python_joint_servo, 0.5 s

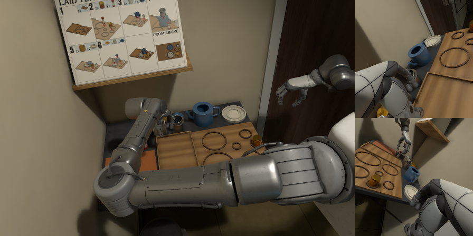R joints 34 56 -42 127 60 -54 7, 565 -141 1007, 9 15 -99, 52 84 17, 40, tips 14 23 134, 25 79 135, 6 79 135, -11 79 131. L joints 31 74 -35 104 89 -53 -18, 619 412 992, -1 -1 -100, -71 71 0, 44, tips 14 -20 134, 26 -81 135, 6 -81 135, -11 -43 71. Torso joints 814. Base. Camera -147 487 1744, 73 -13 -67, -27 -96 -11
right.servo_j([0.588, 0.974, -0.727, 2.208, 1.054, -0.945, 0.127])
right.gripper.move(0.040)
right.move_thumb(0.014, 0.023, 0.134)
right.move_index(0.025, 0.079, 0.135)
right.move_middle(0.006, 0.079, 0.135)
right.move_ring(-0.011, 0.079, 0.131)
left.servo_j([0.547, 1.294, -0.611, 1.807, 1.550, -0.917, -0.312])
left.gripper.move(0.044)
left.move_thumb(0.014, -0.020, 0.134)
left.move_index(0.026, -0.081, 0.135)
left.move_middle(0.006, -0.081, 0.135)
left.move_ring(-0.011, -0.043, 0.071)
torso.move(0.814)
base.move(0.000, 0.000, 0.000)

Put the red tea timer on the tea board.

right.move_thumb(0.014, 0.022, 0.134)
right.move_middle(0.006, 0.078, 0.135)
right.move_ring(-0.011, 0.080, 0.131)
left.servo_j([0.577, 1.290, -0.581, 1.528, 1.561, -0.921, -0.308])
left.move_thumb(0.013, -0.020, 0.134)
left.move_middle(0.006, -0.080, 0.135)
